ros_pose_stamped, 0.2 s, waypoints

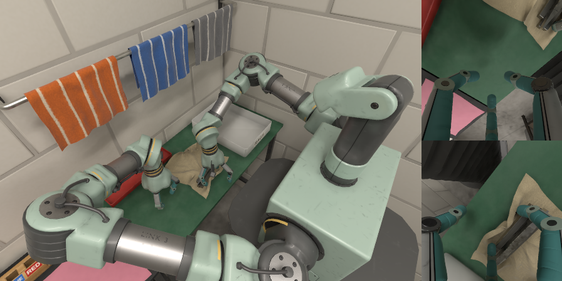R 386 -67 851, -18 -4 -98, 96 19 -19, 96, tips 0 -56 147, 48 28 147, -48 28 147. L 452 158 930, 0 0 -100, -34 -94 0, 50, tips 0 33 146, 28 -16 147, -28 -16 147. Base. Camera 49 362 1625, 45 -53 -72, -78 -62 -3
right_pose: {position: {x: 0.3860, y: -0.0672, z: 0.8512}, orientation: {x: -0.633, y: -0.769, z: 0.072, w: 0.059}}
right_gripper: {position: 0.0956}
right_thumb: {thumb_x: 0.0000, thumb_y: -0.0557, thumb_z: 0.1468}
right_index: {index_x: 0.0485, index_y: 0.0280, index_z: 0.1468}
right_middle: {middle_x: -0.0482, middle_y: 0.0278, middle_z: 0.1469}
left_pose: {position: {x: 0.4516, y: 0.1577, z: 0.9301}, orientation: {x: 0.985, y: -0.172, z: -0.001, w: 0.002}}
left_gripper: {position: 0.0496}
left_thumb: {thumb_x: 0.0000, thumb_y: 0.0328, thumb_z: 0.1465}
left_index: {index_x: 0.0283, index_y: -0.0162, index_z: 0.1468}
left_middle: {middle_x: -0.0284, middle_y: -0.0165, middle_z: 0.1468}
base: {forward: 0.0000, left: 0.0000, turn_left: 0.000}

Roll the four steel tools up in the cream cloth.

right_pose: {position: {x: 0.3871, y: -0.0668, z: 0.8451}, orientation: {x: -0.633, y: -0.768, z: 0.077, w: 0.059}}
right_gripper: {position: 0.0960}
right_thumb: {thumb_x: 0.0000, thumb_y: -0.0560, thumb_z: 0.1468}
right_index: {index_x: 0.0488, index_y: 0.0283, index_z: 0.1468}
right_middle: {middle_x: -0.0490, middle_y: 0.0285, middle_z: 0.1467}
left_pose: {position: {x: 0.4516, y: 0.1579, z: 0.9300}, orientation: {x: 0.985, y: -0.172, z: -0.001, w: 0.002}}
left_thumb: {thumb_x: 0.0000, thumb_y: 0.0329, thumb_z: 0.1465}
left_index: {index_x: 0.0285, index_y: -0.0162, index_z: 0.1467}
left_middle: {middle_x: -0.0285, middle_y: -0.0165, middle_z: 0.1468}
